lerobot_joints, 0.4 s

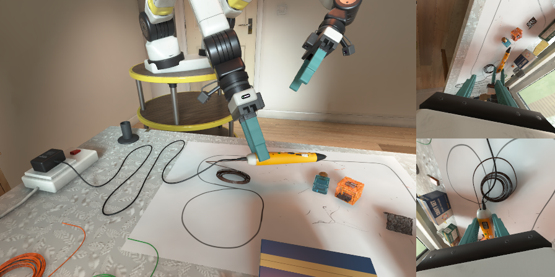R joints -1 55 -9 83 22 8 86, 832 -187 81, 56 4 -83, -78 37 -51, 36. L joints 9 49 7 81 44 52 21, 735 21 196, 16 -72 -67, 77 -34 54, 52. Camera 1188 -504 368, -79 41 -46, 48 88 -4
{"right_j1.pos": -1.2, "right_j2.pos": 55.1, "right_j3.pos": -9.2, "right_j4.pos": 83.2, "right_j5.pos": 21.8, "right_j6.pos": 8.2, "right_j7.pos": 86.1, "right_grip.pos": 33, "left_j1.pos": 8.8, "left_j2.pos": 48.8, "left_j3.pos": 6.7, "left_j4.pos": 81.1, "left_j5.pos": 44.0, "left_j6.pos": 52.1, "left_j7.pos": 21.0, "left_grip.pos": 47}

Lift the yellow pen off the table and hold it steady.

{"right_j1.pos": -0.7, "right_j2.pos": 51.4, "right_j3.pos": -3.9, "right_j4.pos": 98.3, "right_j5.pos": 20.6, "right_j6.pos": -12.5, "right_j7.pos": 84.4, "right_grip.pos": 0, "left_j1.pos": 5.1, "left_j2.pos": 56.7, "left_j3.pos": 7.5, "left_j4.pos": 73.2, "left_j5.pos": 44.1, "left_j6.pos": 48.5, "left_j7.pos": 21.1, "left_grip.pos": 47}
